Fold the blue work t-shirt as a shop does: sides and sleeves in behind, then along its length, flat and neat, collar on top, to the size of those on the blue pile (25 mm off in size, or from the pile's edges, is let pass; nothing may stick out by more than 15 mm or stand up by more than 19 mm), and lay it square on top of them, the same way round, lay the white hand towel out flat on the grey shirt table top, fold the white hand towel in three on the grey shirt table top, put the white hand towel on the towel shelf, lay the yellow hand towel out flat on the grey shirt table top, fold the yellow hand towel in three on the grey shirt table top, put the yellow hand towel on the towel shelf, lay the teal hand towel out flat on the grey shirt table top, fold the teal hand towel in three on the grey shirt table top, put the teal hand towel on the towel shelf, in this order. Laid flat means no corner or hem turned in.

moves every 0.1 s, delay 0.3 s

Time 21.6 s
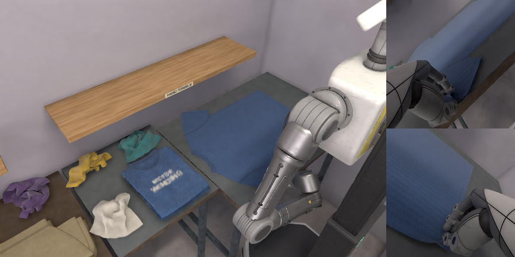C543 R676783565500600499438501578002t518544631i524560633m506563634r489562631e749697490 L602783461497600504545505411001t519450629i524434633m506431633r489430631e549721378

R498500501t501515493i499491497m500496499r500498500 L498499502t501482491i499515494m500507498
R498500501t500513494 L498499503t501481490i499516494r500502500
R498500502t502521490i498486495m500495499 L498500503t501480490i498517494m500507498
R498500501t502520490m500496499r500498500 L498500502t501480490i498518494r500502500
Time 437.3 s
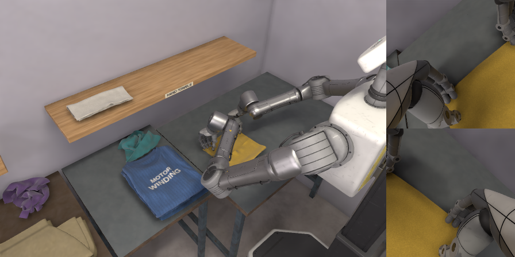C543 R559780551519596480433528569043t514522635i525580636m507580635r489580632e655706546 L525781522515597480557475422022t515469635i525430635m507430636r489430632e525725422

R494499504510500511500 L498499504510500508500t500501499i500502499m500500499r500499500
R493502505510500511500i500499500 L497501505510500508500t499503500i500498500m500497500r500496500
R493503505508500508500 L497502505508500506500t499506500i500494500m500494500r500494500
R496502503505500505500 L498501503505500503500r500494500
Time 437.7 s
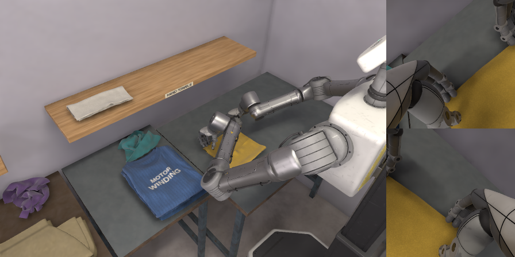C543 R557779553511599489431515571042t514522635i525580635m506580635r489580632e659709545 L524779524509599489558486420028t515471634i525427635m507427635r489427632e526727419

hold
R501500500
hold
hold
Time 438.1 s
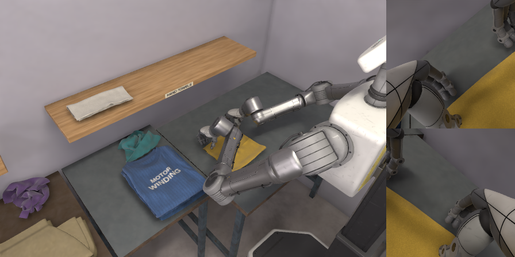C543 R554780555501600498430502572042t514522635i525579635m506580635r489580632e660712543 L522780526502600498559497419039t514477634i525422635m507421635r489421632e527729417

R501503500 L502502499501500501500
R501507500501500501500 L503506499
R501507499 L503507499
R501505498 L501504499
